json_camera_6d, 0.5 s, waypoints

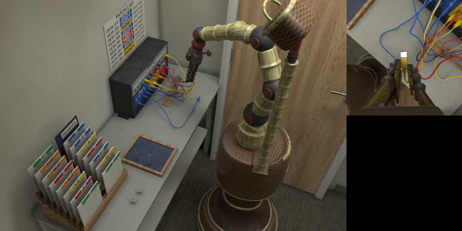R 89 -212 1979, -19 74 65, -33 -67 67, 13. Camera 2308, 0 -71 -71
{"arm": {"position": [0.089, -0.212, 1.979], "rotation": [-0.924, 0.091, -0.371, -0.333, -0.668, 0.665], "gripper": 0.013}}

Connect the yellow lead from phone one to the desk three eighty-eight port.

{"arm": {"position": [0.060, -0.324, 2.061], "rotation": [-0.957, -0.288, 0.021, 0.223, -0.692, 0.687], "gripper": 0.000}}
